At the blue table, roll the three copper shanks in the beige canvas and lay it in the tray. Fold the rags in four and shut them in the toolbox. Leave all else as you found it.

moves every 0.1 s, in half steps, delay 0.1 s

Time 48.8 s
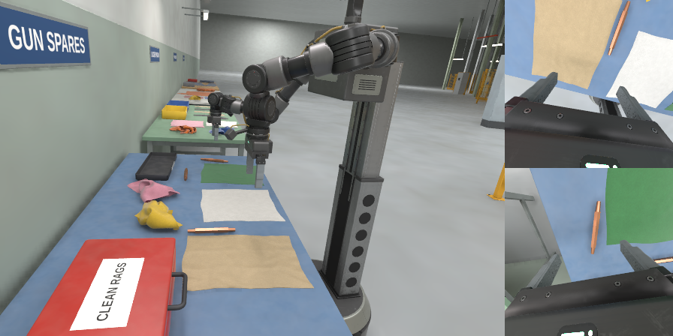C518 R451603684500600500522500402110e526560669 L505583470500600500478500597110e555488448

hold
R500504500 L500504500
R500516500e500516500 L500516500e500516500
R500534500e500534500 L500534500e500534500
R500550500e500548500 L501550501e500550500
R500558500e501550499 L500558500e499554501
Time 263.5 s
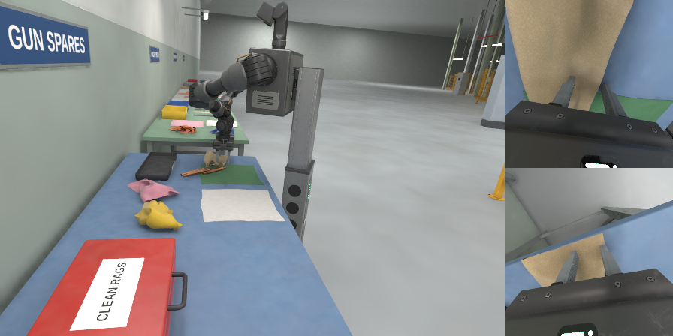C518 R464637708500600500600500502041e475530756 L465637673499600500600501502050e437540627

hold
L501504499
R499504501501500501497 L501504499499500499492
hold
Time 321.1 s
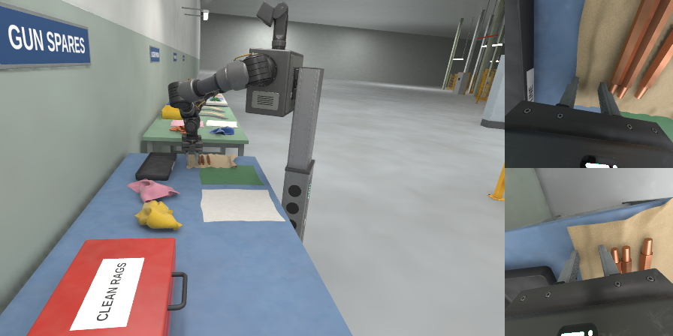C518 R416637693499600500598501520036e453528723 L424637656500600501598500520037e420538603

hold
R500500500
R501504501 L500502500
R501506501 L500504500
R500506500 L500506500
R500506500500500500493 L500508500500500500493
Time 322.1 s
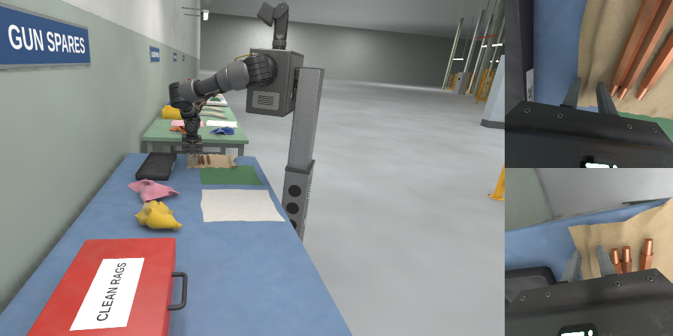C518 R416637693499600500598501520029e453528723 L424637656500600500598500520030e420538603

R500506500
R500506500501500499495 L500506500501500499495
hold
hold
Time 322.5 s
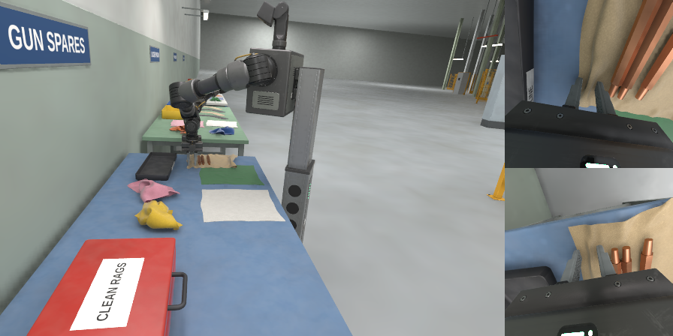C518 R416637693500600500598500520025e453528722 L424637656500600501598500520025e420538603

hold
R501506501500500500494 L503504500499500499495
hold
L503506500
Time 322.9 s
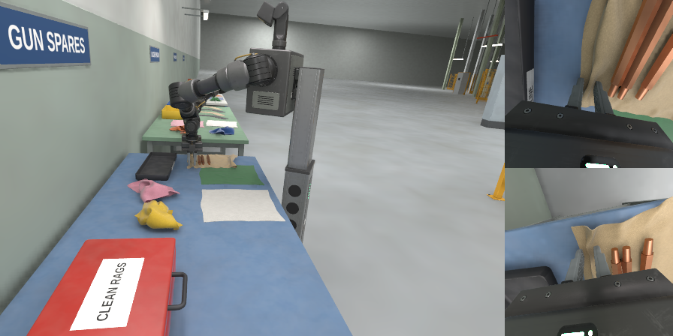C518 R416637693499600500598501520019e453528722 L424637656500600500598500520020e420538603

L500506500
R501504501500500500495 L500506500500502500494
hold
R500506500
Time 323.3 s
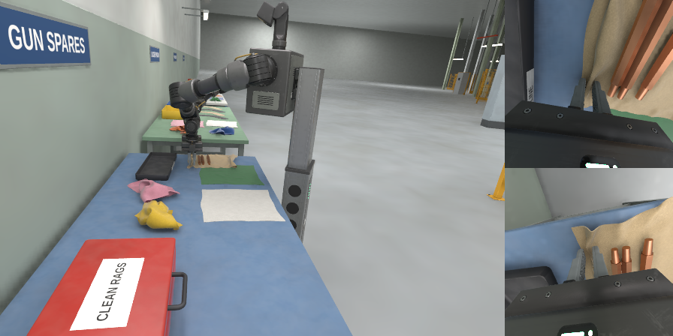C518 R416637693499600500598501520014e453528723 L424637656500600500598500520014e420538603

hold
R500506500499500499495 L503504500501500499496
hold
R501506501 L500506500
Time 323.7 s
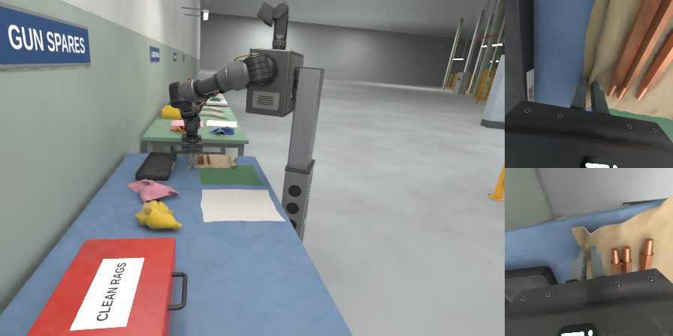C518 R416637693499600500598501520010e453528723 L424637656500600501598500519010e420539603

hold
R501506501501500499497 L500506500499500499497
L500506500499500499497
R500506500500500500503
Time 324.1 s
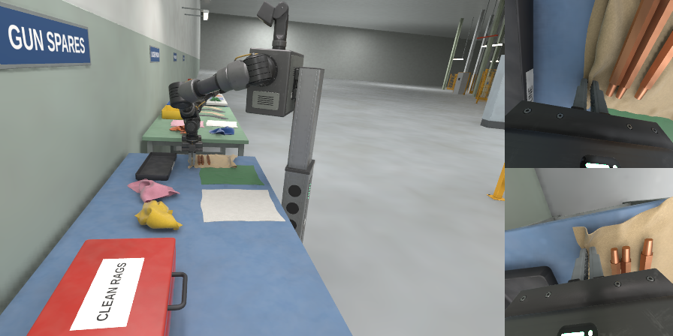C518 R416637693500600500598500520004e453529722 L424637656500600500598500520009e420538603

L500506500500500500500
R500506500500500500495
hold
hold
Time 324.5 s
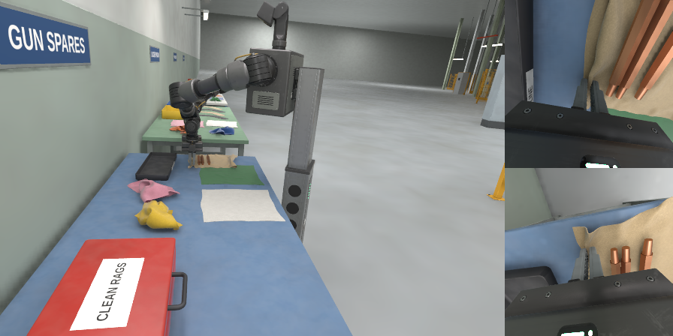C518 R416637693499600500598501520005e453528723 L424637656500600500598500520009e420539603

hold
hold
hold
hold
hold
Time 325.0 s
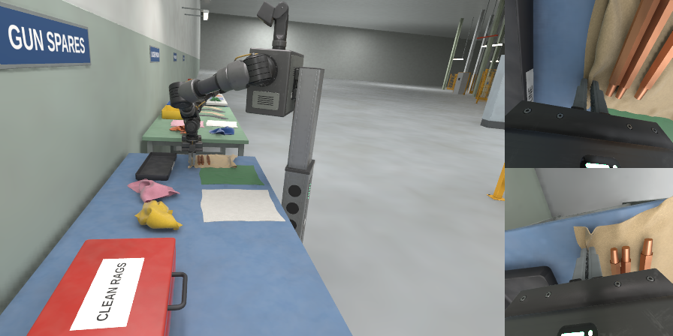C518 R416637693499600500598501520002e453528723 L424637656500600500598500520009e420539603

hold
hold
hold
hold
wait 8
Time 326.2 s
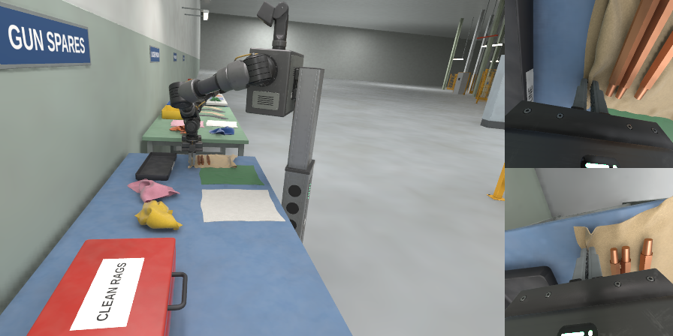C518 R416637693499600500598501520002e453528723 L424637656500600500598500520009e420539603

hold
hold
R501508501
hold
R501506501
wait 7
R500508500
hold
R500506500
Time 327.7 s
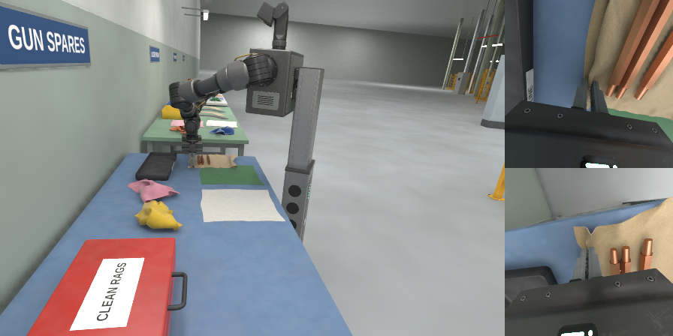C518 R416637693499600500598501520002e453529723 L424637656500600500598500520009e420539603

hold
hold
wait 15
R501502501 L500502500500500500500
R504496501499502501500 L500496500500500503500
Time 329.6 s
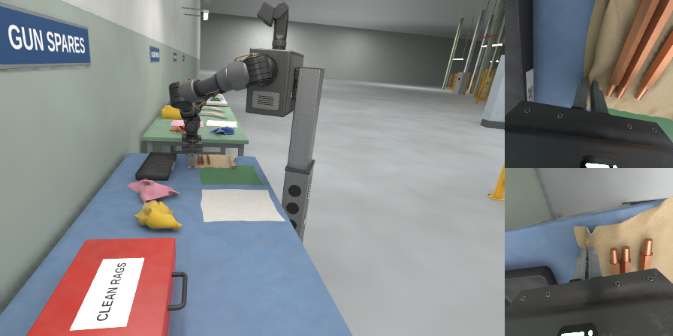C518 R416637693499600500598501520002e453528723 L424637656500600500598500520008e420538603

R504488501497502503500 L503486500499500504500
R507480501497502506500 L504478501499500507500
R510476501496500507500 L509476503502500510500
R513476501493500510500 L511476503503500511500
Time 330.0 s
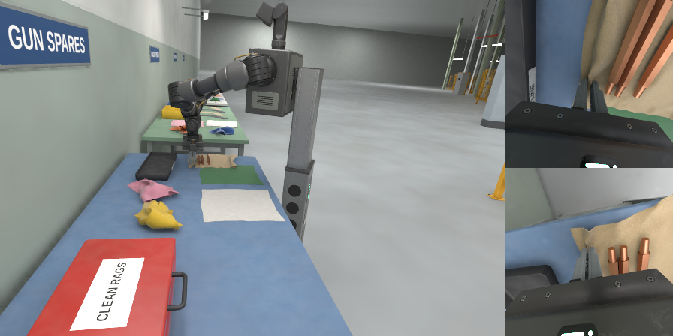C518 R418634693496600498598504519002e455526728 L425634656496600500598504520008e419537603

R513480501492498511500 L513478504505500513500
R514482503492498511500 L513480504503500514500
R516484504492500511500 L516484504500500514500
R518484504492500511500 L518486504500502514500
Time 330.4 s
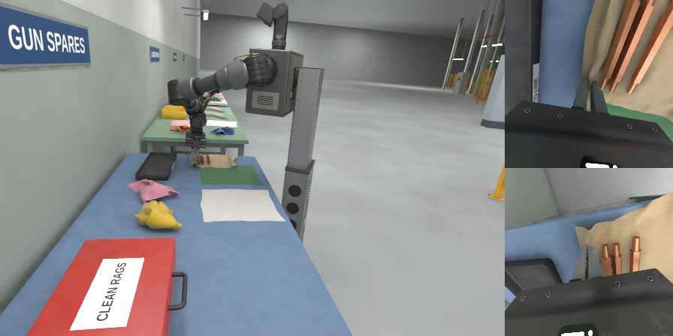C518 R420631693489599494597512520002e459524737 L427630657488599502597512520008e419535604

R521486504492500511500 L520486505500502514500e508488524
R523486502493498513500 L521486504500500514500e508482530
R521490501493498513500 L521490504500500514500e511480535
R521494504493498513500 L521494504500500514500e514486535
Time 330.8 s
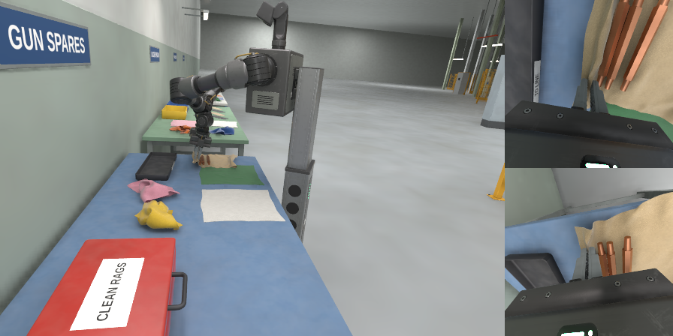C518 R424628694480597489596522519002e464523745 L432627658477597503596522519008e421532609

R521498504493500513500 L521498504500502514500e516490535
R521502504493500513500 L523500505500502514500e519494538
R523504502493498513500 L523502505500502514500e522494541
R524504504493498513500 L523504505500500514500e524496542
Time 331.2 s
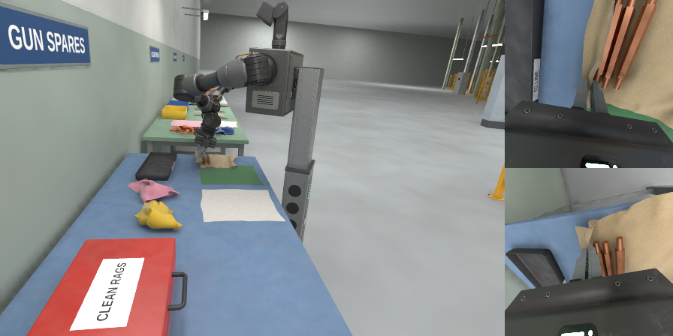C518 R428627695473595485594530518002e470525752 L435627658469595503594530518008e424531616

R524504504493498513500 L521504504500500514500e526502539
R523506505495500511500 L523506505500502514500e529510536
R521506504495500511500 L523506505502502513500e529510533
R523508502495498511500 L521508504500502511500e530514532
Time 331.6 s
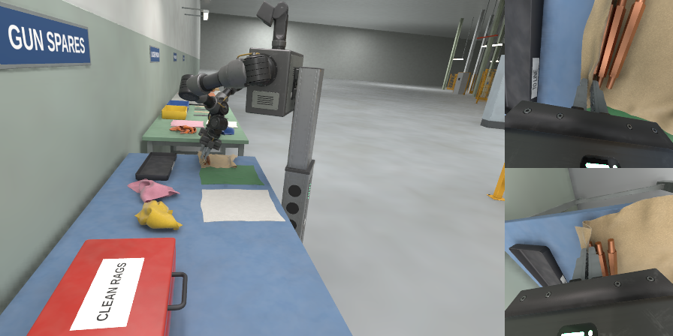C518 R433629696465591480591539518002e476528758 L440628660460591504590539518008e430532623

R521508504495498511500 L520508502500500511500
R518508504496498510500 L521508504500500511500
R517506502497500509500 L518508504500500508500
R513504501499500507500 L513504504499500507500
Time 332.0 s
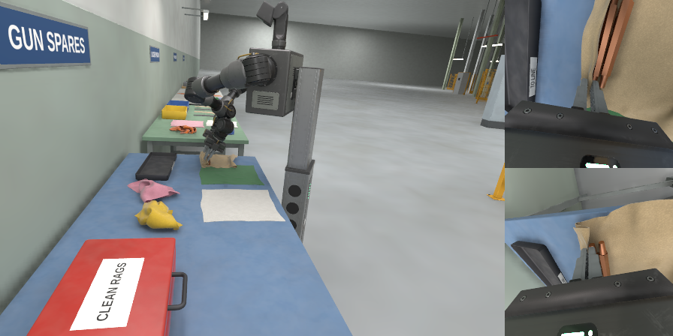C518 R436630696459589478588545517002e482532762 L443630660454589505588545518008e436535629

R507504501
hold
hold
hold
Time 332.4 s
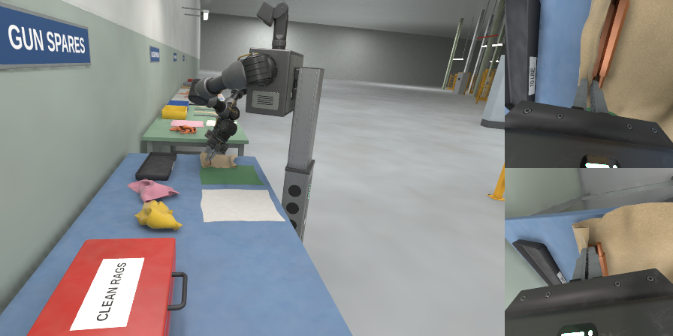C518 R437630697457588477587547517002e484533763 L445630661452588504587547517008e437536630

hold
R504496498499500499500 L503498500501502499500
R507492498500500497510 L506494500503502497500
R508488500500500494507 L510490501503500494500
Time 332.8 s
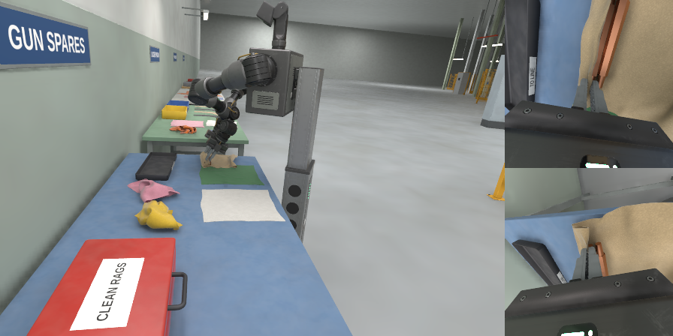C518 R438630697458588477587546517002e484532763 L445630661452588505587546517008e437535630

R511486500501500493519 L513488501501500493513
R513484501503500491500 L516486501501500490500
R517486502503500489515 L516486501503500489516
R516486501503500486500 L514486503503500486500e481480488
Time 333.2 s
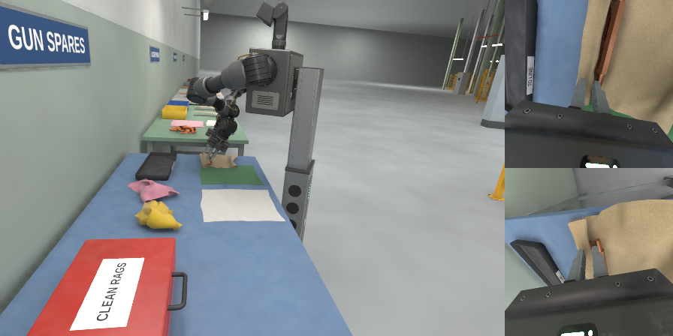C518 R441627697463590478590541517023e482529763 L448627661458591506590540518024e434534628

R517486502504500484503 L516486504504500484503e481478488
R514484503504500484500 L516486504502500483500e478478485
R516486504502500483500 L516486501502500483500
R513488504503500486500 L513488501503500486500
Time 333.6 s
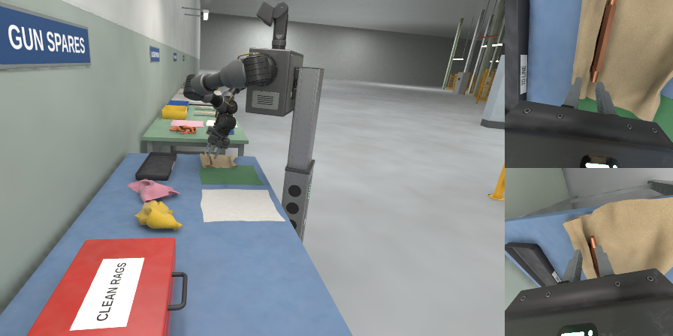C518 R443625697471594480593532518026e479524762 L450625662467594508593531518027e431530625

R511492503503500489500 L510492501503500491500
L506496503501500496500
hold
hold
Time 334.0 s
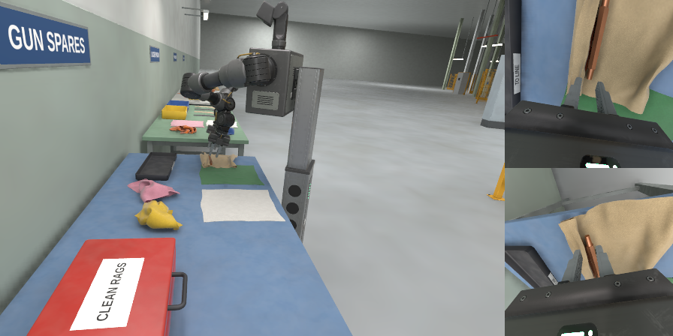C518 R445623698478596481595526518026e477522761 L452623662472596509595526519027e429529624

hold
R496500496500500497500e490492493 L494500500501500499500
R491500492500500494494 L490500502504500496493
R486500489498500493500 L483500506504500493500
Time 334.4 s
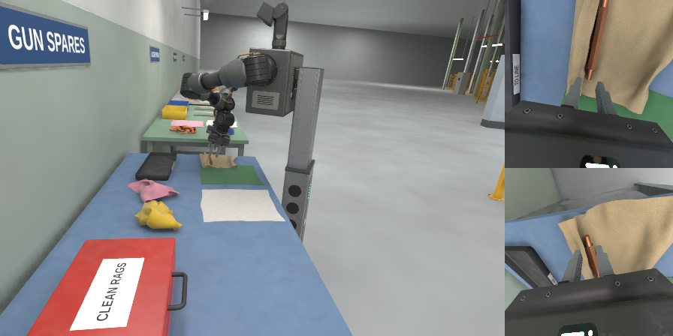C518 R444623697479596481595524518025e475521759 L451623662473596510595525519027e428529622

R483502486498498490490 L479502508505502491488
R483502486498498490500 L478502509505502491500
R481502488498498490495 L479502508507500490495
R484502488498500490500 L480502506507500490500
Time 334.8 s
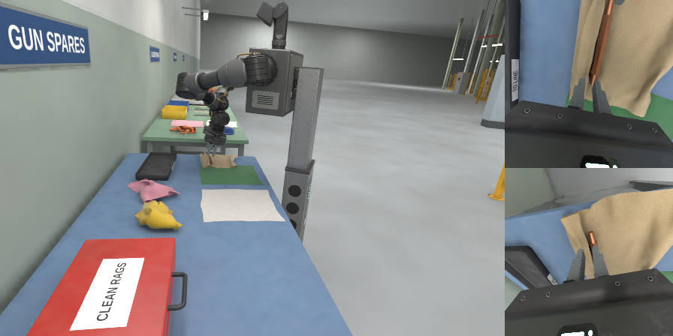C518 R441624694486597479597518519010e472520756 L447624664480597514597517519010e424529616

R483502489497500489497 L482502505507500490500
R483504489497500489500 L480504503507500493500
R483504492498500490495 L480504503507500493490
R486504492500498489500 L482504502507502490500
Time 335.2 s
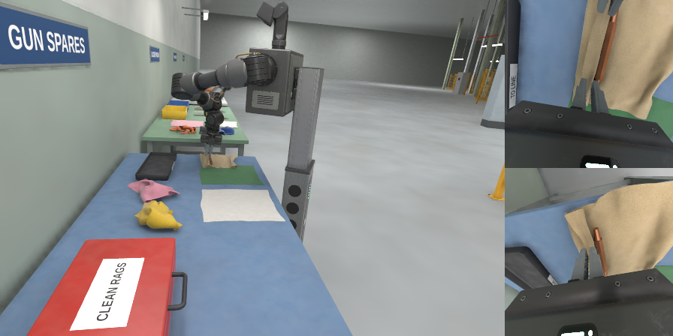C518 R438625693493597478598512519000e468520752 L443625665485597518597512520000e420530609

R484504493500498489500 L483504500507502490500
R481506493498500490500 L482506496505500491500
R481510493500500492500 L482508496504500490500
R484514496501500490500 L484512496503500491500
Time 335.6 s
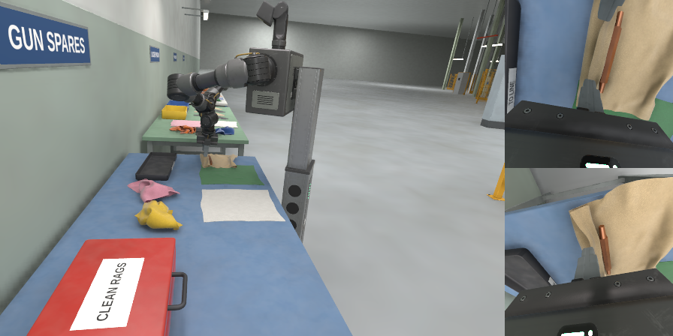C518 R434626691500597477598505519000e465521747 L440626664491597521598505519000e417531603

R486516497503500491500 L486516497503500491500
R493518499501500493500 L493520499501500493500
R499518499 L496520499
R503516500 L503516500
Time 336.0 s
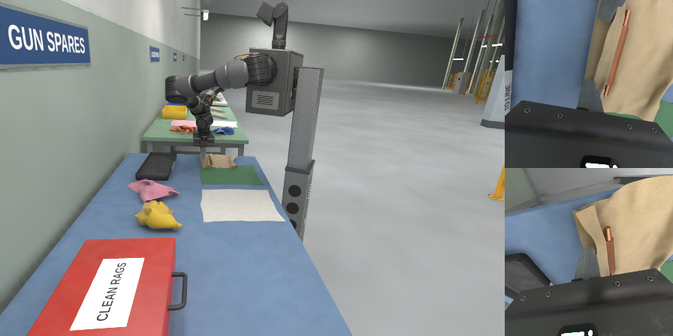C518 R433629691505597478598500520000e462523743 L438629664496597522598500519000e417533600

R501514501 L503512500
hold
hold
L500500500
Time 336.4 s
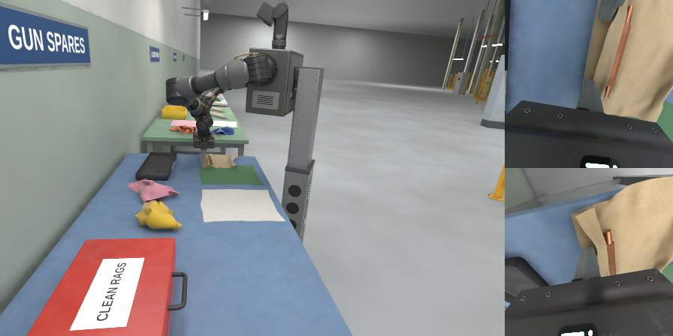C518 R433631691504597478598500520000e462525742 L438631664496597522598500519000e417534600

hold
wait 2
R504500501 L504500501e500494506
R509500503 L507500501
R514500503 L511500503
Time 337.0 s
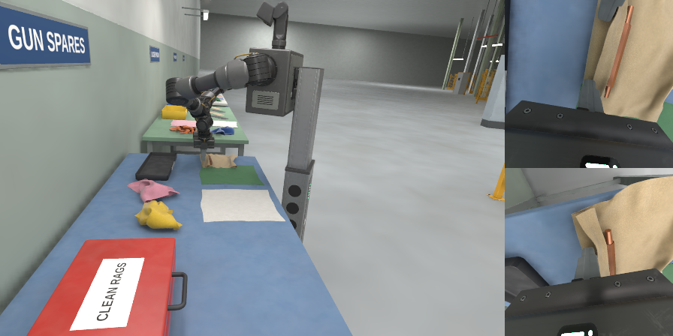C518 R433631691504597478598500520000e463525743 L439631664496597522598500519000e417534600

R517498502 L514502503
R517498502 L517502502
R516500504 L517500502
R516500504 L516500504
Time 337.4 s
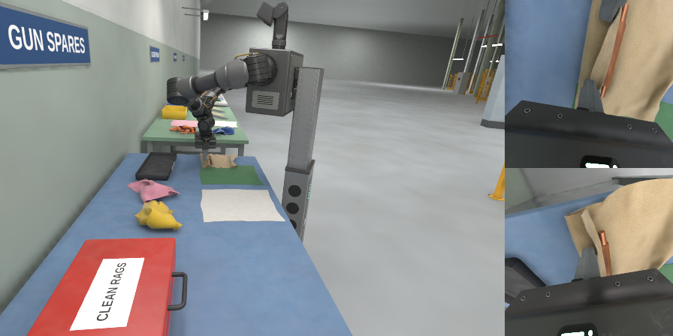C518 R436631692504597478598500520000e464525745 L441631665496597522598500519000e418535602

R516500504e502496504 L516500504
R516500504 L516500504
R517500502 L517500502
R518500504 L517502502
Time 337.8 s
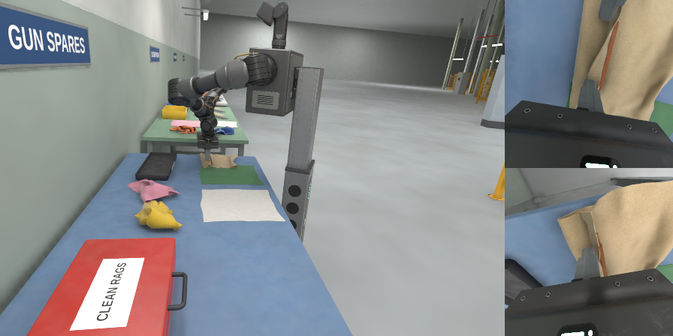C518 R439631693504597478598500520000e465524747 L445631666496597522598500519000e419535603

R518500504 L518502504
R516502504 L516500504
R516502504 L516500504
R516502504 L516502504
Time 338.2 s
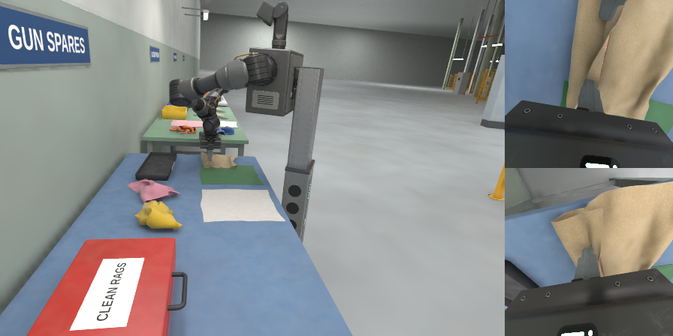C518 R443631693504597478598500520000e467524748 L448631666496597522598500519000e420536605

R516504504 L517504502
R516506504 L517506502
R517506502 L514506503
R516508501 L513508504
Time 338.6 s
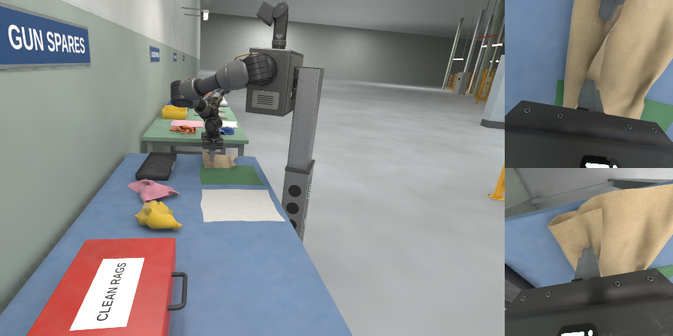C518 R446632694504597478598500520000e468525750 L451632667496597522598500519000e422538606

R514508503 L514510503
R513510504 L514512503
R513512504 L514516503
R510514501 L509518503
